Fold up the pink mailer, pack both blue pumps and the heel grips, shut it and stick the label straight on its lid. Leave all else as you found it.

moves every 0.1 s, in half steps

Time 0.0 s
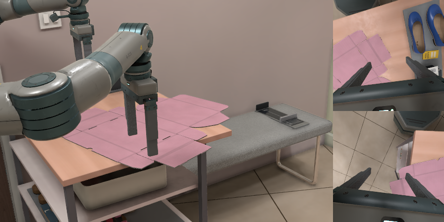C521 R483618507500600500458500591128e448562430 L425607641500600500458500591128e341550653

R498498499 L498498499
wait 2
R498494499 L498494499
R498486499e501490505 L498486499e507490497
R498474499e501478505 L498474499e505478499
R498460499e501464505 L498460499e505464499
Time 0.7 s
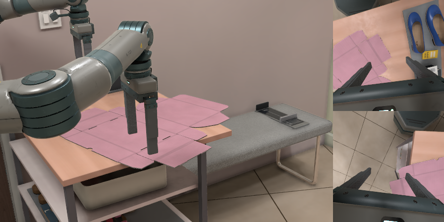C521 R483616507500600500458500591128e448560430 L425605641500600500458500591128e341549653

R498450499e501452505 L497450498e505454499
R498440499e501444505 L498438499e507444497
R498428499e500438507 L498428499e508438495
R498428499e500440507 L498428499e508440495
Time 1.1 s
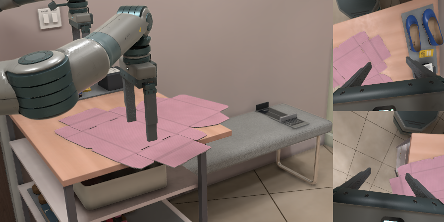C521 R483607507500600500458500591128e448551430 L425596641500600500458500591128e341539653

R498434499e501444505 L498436499e507444497
R498442499e501446505 L498442499e507448497
R498444499e501448505 L498444499e507448497
R498446499e501450505 L498446499e507450497
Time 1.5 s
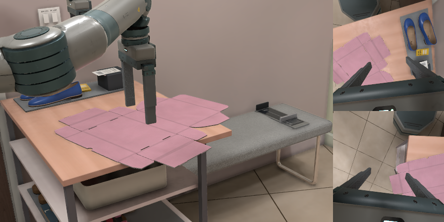C521 R483596507500600500458500591128e448541430 L425585641500600500458500591128e341530653

R497446498e501450505 L497446498e507450497
R497448498e501452505 L498448499e507452497
R498450499e501452505 L498448499e507452497
R498448499e501452505 L498448499e507452497
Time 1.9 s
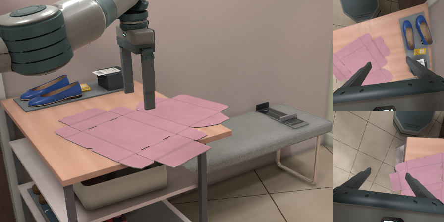C521 R483587507500600500458500591128e448532430 L425576641500600500458500591128e341521653

R498450499e501454505 L498450499e507452497
R498448499e501454505 L498450499e507452497
R498450499e501454505 L497448498e507452497
R498450499e501454505 L497448498e507454497
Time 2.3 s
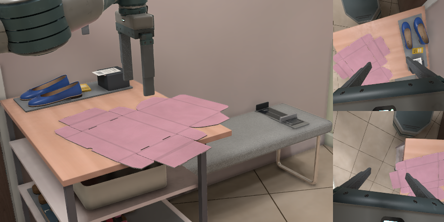C521 R483579507500600500458500591128e448524430 L425568641500600500458500591128e341512653

R498452499e501456505 L497452498e507456497
R498452499e501456505 L498452499e507458497
R498452499e501456505 L498452499e508458498
R497452501e501454505 L498452499e508454498
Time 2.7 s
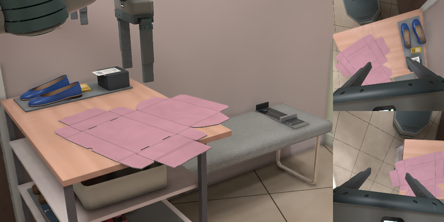C521 R483571507500600500458500591128e448516430 L425560641500600500458500591128e341505653

R496456500e501454505 L498456499e505454499
R497466498e501462505 L498466499e505462499
R497478498
R498490499
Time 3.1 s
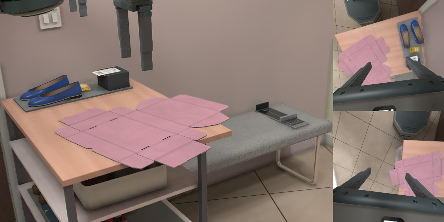C521 R482565507500600500458500591128e448509430 L425554641500600500458500591128e341498654

L498496499
hold
R498496499
hold
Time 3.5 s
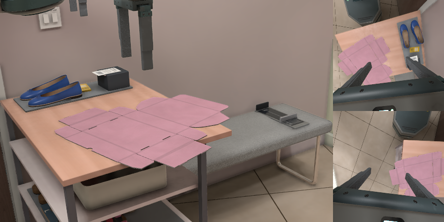C521 R483565507500600500458500591128e448509430 L425554641500600500458500591128e341497653

hold
B501499500
B507494500
B517484501
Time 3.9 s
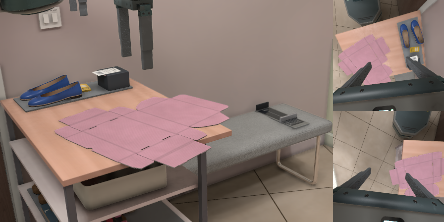C521 R483564507500600500458500591128e449509430 L425554641500600500458500591128e342497653

B529474502
B538466503
B544462502
B544460502
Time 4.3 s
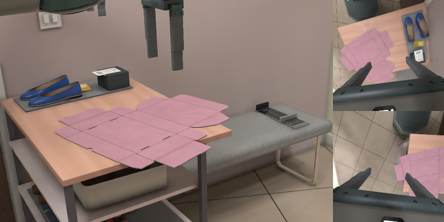C521 R503565502500600500458500591128e468509425 L444554635500600500458500591128e360498647

B541463502
B534469502
B525478502
B513489501
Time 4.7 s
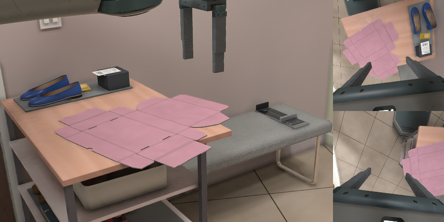C521 R522565497499600500457500590128e488508419 L463554630499600500457500590128e378497642

hold
hold
hold
hold
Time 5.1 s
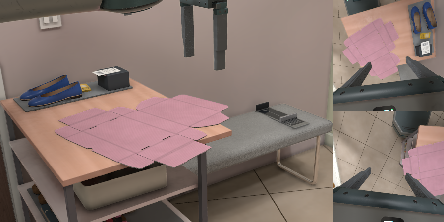C521 R521564498500600500457500590128e488508420 L462553631500600500457500590128e378497642

hold
hold
hold
hold
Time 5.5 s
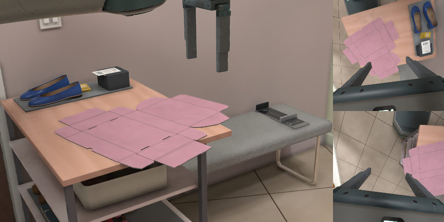C521 R523565497500600500457500590128e489509420 L464554630500600500457500590128e379497642

L494496499
hold
hold
R498500499 L499500497500500500496
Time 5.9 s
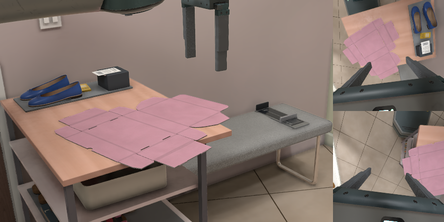C521 R522565497500600500457500590128e489508420 L463554630500600500457500590128e379497642

R493504503500496500500 L494508494500504500500
R490510508499490497490 L490518489503510499489
R481522519500480496500 L482540479506518499500
R473534528499470494492 L476560471508528498486
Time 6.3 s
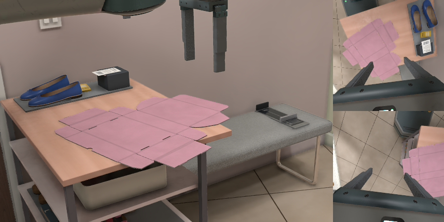C521 R521566499501600500453501588118e489509420 L462557629500600501462499592113e378499643

R465544537500462493500 L468580461510536499500
R464550543498458492490 L466592456511540497486
R462552547498456492500 L463598453511542497500e488542511
R461554544498456492491 L464600452511544497486e489540510
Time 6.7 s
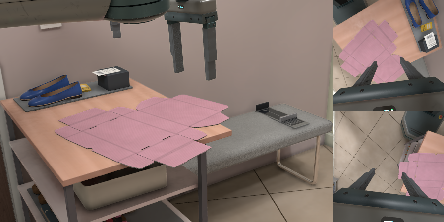C521 R516575506505600499434504575100e490513424 L457572622502600508483493598085e375505645

R460554546501454491500 L464598452511544497500e497538505
R460554546501454491492 L464598452511544497486
R462554547501454491500 L464598452511544497500
R462554547498454492490 L463598449511544497486
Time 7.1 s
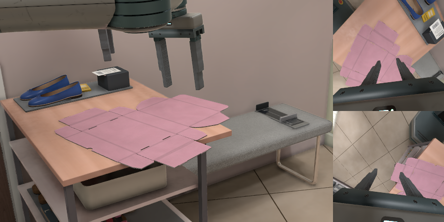C521 R509584514511599501416508554083e490518429 L451589614506599514509486599057e373512647

R462554547498454492500 L465598450513544498500
R460554546498454492492e502522539 L465598450513544498486
R460554546501456491500 L465598450513544498500
R460554546501456491491 L465598450510544499486e514548492
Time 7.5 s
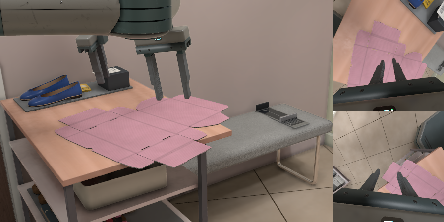C521 R503594522515599503405513530065e491522435 L445606606511598519533478592029e374521646

R459554547501456491500 L465598450510544499500e515552491
R462554547498454492490 L467596451511544497492e520550487
R460554546498454492500 L469592452511540497500
R462554547498454492492 L471582456511536497495
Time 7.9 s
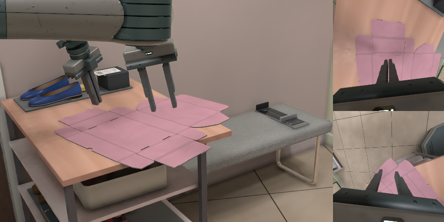C521 R496604530518598507402518504046e491527441 L440623598518596522555472579004e377529644

R460552548501454491500 L476564466507528500500
R459554547501454491491 L483542475506520499500
R459554547501454491500 L491520488
R459554547499456490490 L494508494
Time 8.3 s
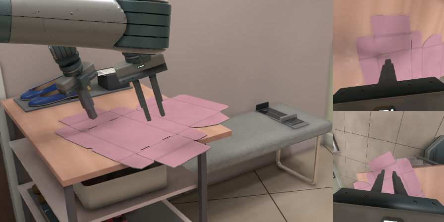C521 R490613539521597512405523477029e490532448 L437632593521595523565469569000e379535643

R459554547498456492500 L497500498500502500500
R459552547498456492491
R460554546500454493500
R460554546501454491497e488526542
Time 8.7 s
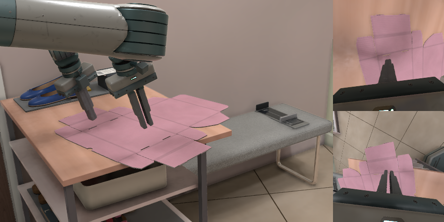C521 R483623547522596516416527453009e488538456 L437633593521595522566469569000e379536643

R461550544501456491500
R465544542501462491495
R472534530499470494500
R480524521500480496500
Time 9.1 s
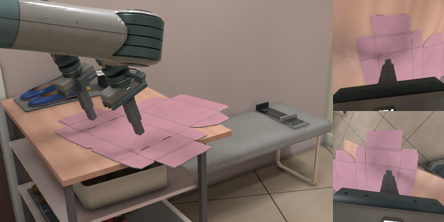C521 R477631554522595521431530435000e486541462 L437633593521595522566469569000e379535643

R489510510501488498500 L499498497
hold
R498498499
hold
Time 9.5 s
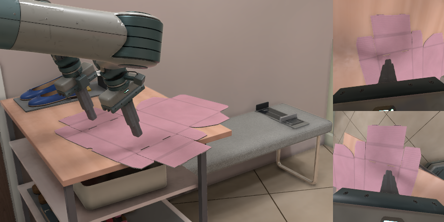C521 R476633556521595523434531431000e485542463 L437633593521595522566469569000e379536643

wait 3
R498496496
L499496497
hold
R499498497
hold
hold
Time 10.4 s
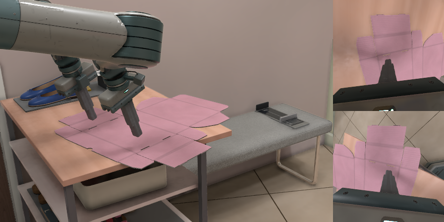C521 R476632556521595523434531431000e486542463 L437632593521595522566469569000e379535643

E504508
E516531
E531558
E540576
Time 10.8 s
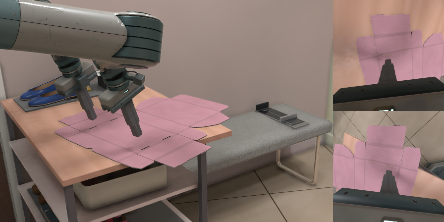C521 R476632556521595523434531431000e486542463 L437632593521595522566469569000e379535643

E538572
E526549
hold
hold
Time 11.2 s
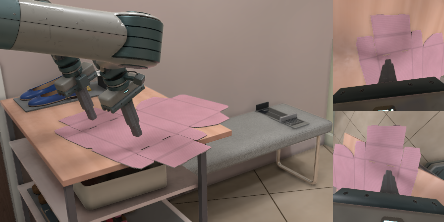C521 R476632556521595523434531431000e486542463 L437632593521595522566469569000e379535643

hold
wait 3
R500506497 L499506499
R500516497 L499518499
R500534497 L499534499
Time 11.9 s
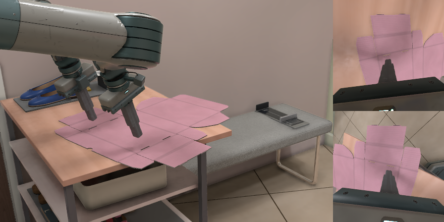C521 R476633555521595523434531431000e485543463 L437634593521595522566469569000e379536643

R500544500 L500544497
R499544499 L498542496
R500534497 L500534497
R500524497 L499524499
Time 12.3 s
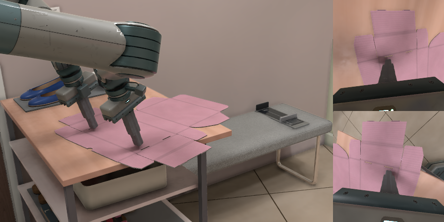C521 R476641556521595523434531431000e484548464 L437641593521595522566469569000e379541641

R498516496 L499516499
R491508498500504500500 L496508499500502500500
R483506495500506500500 L492508503500506500500
R464506492499514501500 L483506506500512500500
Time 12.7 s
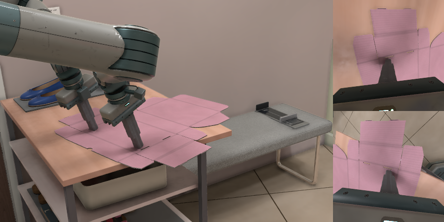C521 R476642555522595522433532432000e483549464 L437642593522595522566469568000e379542641

R443506488499520501500 L474506514499520501500
R422508485499526501500e485526525 L463508520499528501500e458484522
R409508484499530501500e481530529 L457508526500532503500
R409508484500530503500e479532532 L459508527501532501500
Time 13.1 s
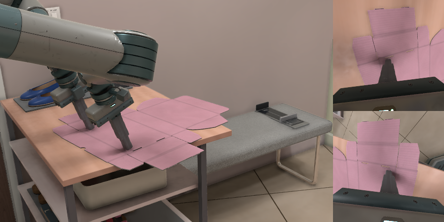C521 R466642553526595519425532442000e482552467 L432642595525595519575469558000e372539645

R420508486499528501500 L466508523501528501500
R443506488499520501500 L475506515500520500500
R460506490497514503500 L482506511500512500500
R477506492 L489506506501506501500
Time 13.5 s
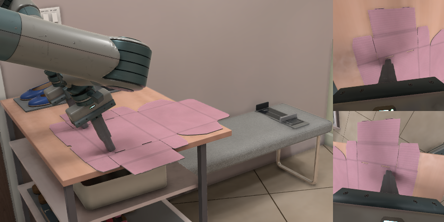C521 R455642552528595516418532453000e479556471 L428642598528595515582469547000e365537648

hold
hold
hold
hold
R496496496 L496496502
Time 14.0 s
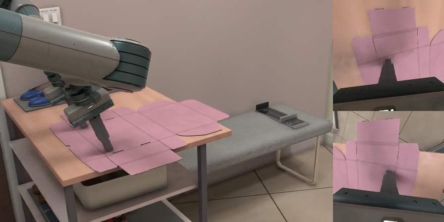C521 R454642552528595515417532454000e478557472 L428642599528595515583469546000e365536648

R498482496500498503500 L494484503500498503500
R510462495497496503500 L499462510500496503500
R529444495497494503500 L507444522499496504510
R562454492493492507500 L520454549496498510506
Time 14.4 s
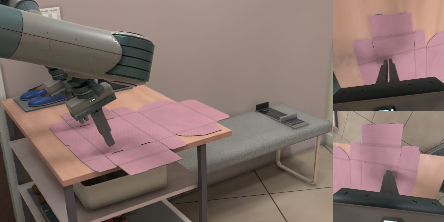C521 R457636552526595514418530452000e480553471 L428636601525596515583470548009e364533649

R590478488489494512510 L532476578496502516500
R611498485486494515507 L542498599495504520505
R617506485486494515508 L546506607495506520506e514462499
R618508484486494515500 L544508609495506520500
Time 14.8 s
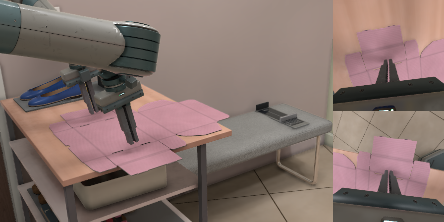C521 R475636549517598507418519446006e484547465 L435636618515598511587482546006e364526650

R618506484485494513503 L544506609495506517503
R618506484485494513500 L546504607497506519500
R617506482485494513500 L544506606497506519500
R608506486488494513500 L541504600497506519500
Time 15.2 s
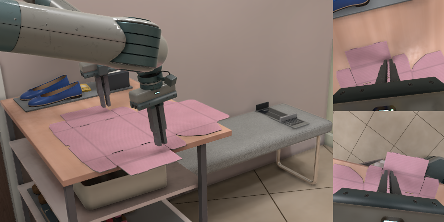C521 R495637547509600499418506442008e484545466 L442637637504600508590493544008e369524648

R596506487491496510500 L536504588496506516500
R572504490493496507500e490498537 L527502565498504511500
R549502491494498503500e491496530 L516502542499502507500
R525498493e494498521 L508498521
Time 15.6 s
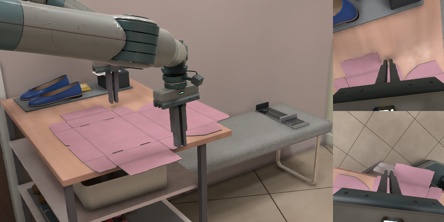C521 R508638546503600494419499441008e483544471 L447638648497600506591501542008e375526646

hold
R503496497500500500500
hold
R499498499
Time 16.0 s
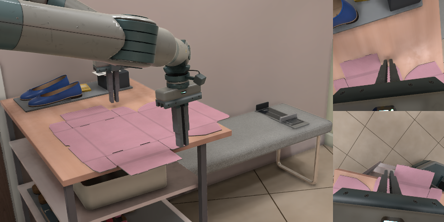C521 R509638545503600494419499441008e483544471 L447638648497600506591501542008e376527645

hold
hold
R506500505501498499500 L500504497
R513504512501494499500 L501512496
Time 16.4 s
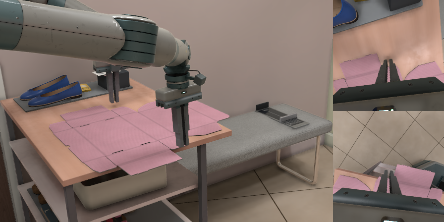C521 R509638546504600494420499440008e482544472 L447639648497600506591500542008e376527645

R511516515 L504522493500498500500
R502526515 L505526491500496500500
R493528513 L508520488
R491520513 L508510486
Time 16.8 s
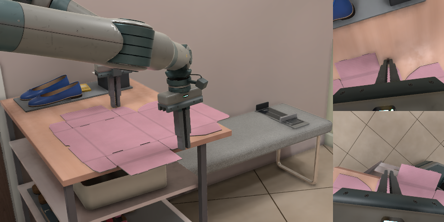C521 R510642549504600494421499439008e480547476 L449643647496600506590501543008e378530644

R491508513 L506502484
R492500512500500497500 L505498486501500499500
R493494507507500487500 L504494490507500490500e497490503
R495488506515498478500 L504488490513502480500
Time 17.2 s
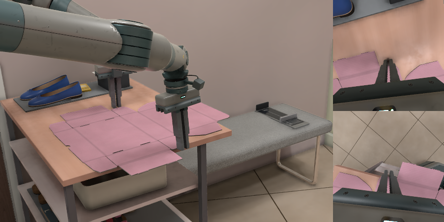C521 R509643551508600495421503439008e479548477 L449643646499600508590497544008e379529644

R492482506521502471500 L504482490517498470500
R489476506523510472500 L505474486517490467500
R486474506520524481500e513486468 L504472484509476473500
R485470511518532492500 L505468483499468480500
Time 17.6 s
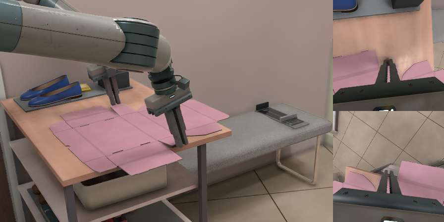C521 R508639551524597504418522447008e483546468 L449639646514597519584479550008e371526647

R482456516513528501500 L510456477494472489500
R477444528 L517442467
R464434551510506509500 L532434445490492496500
R451438574513502515500 L546438423483498495500e528476490
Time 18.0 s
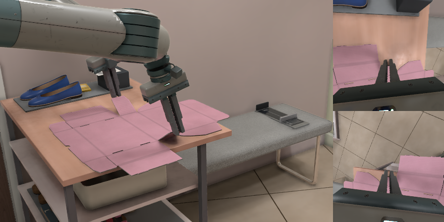C521 R506630555523597506413523456008e484541469 L451630641515597517578478559007e370522648

R437464595516500521500 L560462403476500494500e546490482
R431498605515500522500 L566496392472502496500
R440528597512500522500e463536572 L562526403474500498500
R444542587512500519500e459540568 L553542410477500498500
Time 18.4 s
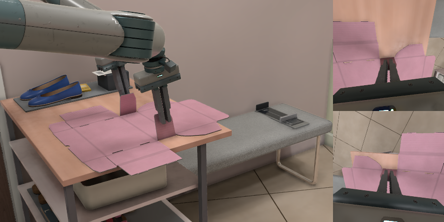C521 R495630572510599513411515458008e481543478 L462630625516599503578486562008e377522645

R455556564511500515500e460544558 L538556429483500498500
R466562542507500510500 L526560448487500499500
R481554523 L516554468
R488542513 L509542481
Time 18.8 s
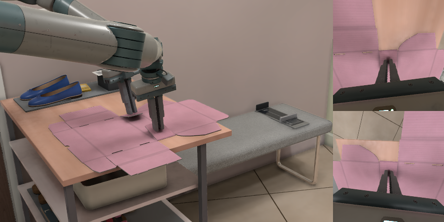C521 R490640580504599517410511458008e475550486 L467640617516599496578490562008e385529641

R495524506 L504524490
R497508500 L501508496
R500496497 L499496499501500499500
R502482491499500499500 L496482504503500500500
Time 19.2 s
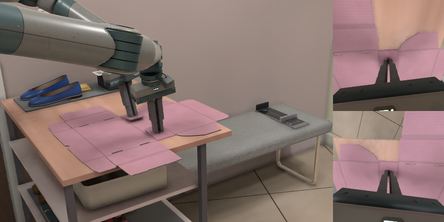C521 R490641580505598517410511458008e474552487 L467641616517599496578489562008e386531640

R509454478498500496500 L487454518506500500500
R520426461498500493500 L476426535508500500500
R537418436498500490500 L460420558511500497500
R544432413495500487500e544452426 L445432574514500497500e436454531
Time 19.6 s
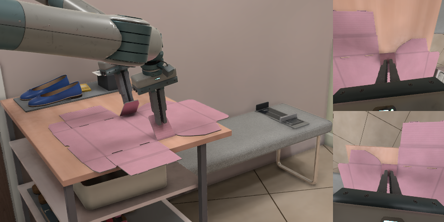C521 R494630573509598516411515458008e479546481 L463630623518598501577486562008e380525643

R539464392493496490500e540464418 L421464580511504502500
R520492380487488496500 L402490571509512511500
R493514371480482504500 L383512550505518521500
R470526370473476508500 L372524529505524527500
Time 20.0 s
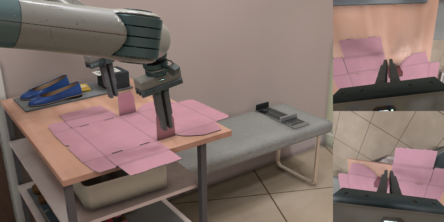C521 R497629553511599509414513451008e485541466 L446629635511599505582488555008e367520649

R452530372471474511500 L366528510503526530500
R440530377472476512500 L364528497503524530500e462500511
R423526391481484509500e508506450 L370524476502516521500e447512514
R406522408e505508450 L378520456e436522517
